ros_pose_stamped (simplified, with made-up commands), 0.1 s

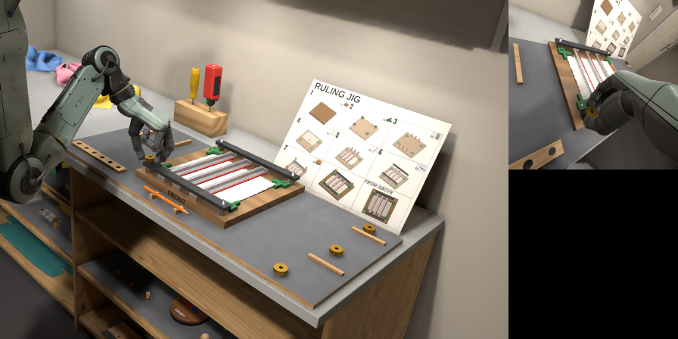R 460 24 840, -1 1 -100, 65 -76 -2, 23, tips 20 35 148, 30 78 150, 8 77 150, -13 51 67. Base. Camera -349 -937 1406, 72 55 -42, 65 -75 12
pose: {position: {x: 0.4604, y: 0.0244, z: 0.8402}, orientation: {x: -0.938, y: -0.347, z: 0.001, w: 0.008}}
gripper: {position: 0.0233}
thumb: {thumb_x: 0.0201, thumb_y: 0.0353, thumb_z: 0.1483}
index: {index_x: 0.0305, index_y: 0.0779, index_z: 0.1498}
middle: {middle_x: 0.0079, middle_y: 0.0775, middle_z: 0.1504}
ring: {ring_x: -0.0134, ring_y: 0.0513, ring_z: 0.0673}
base: {forward: 0.0000, left: 0.0000, turn_left: 0.000}

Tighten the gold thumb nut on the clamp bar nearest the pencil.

pose: {position: {x: 0.4606, y: 0.0243, z: 0.8416}, orientation: {x: -0.903, y: -0.429, z: 0.002, w: 0.007}}
gripper: {position: 0.0243}
thumb: {thumb_x: 0.0200, thumb_y: 0.0349, thumb_z: 0.1481}
index: {index_x: 0.0307, index_y: 0.0785, index_z: 0.1496}
middle: {middle_x: 0.0079, middle_y: 0.0779, middle_z: 0.1501}
ring: {ring_x: -0.0134, ring_y: 0.0509, ring_z: 0.0675}
base: {forward: 0.0002, left: 0.0000, turn_left: 0.000}
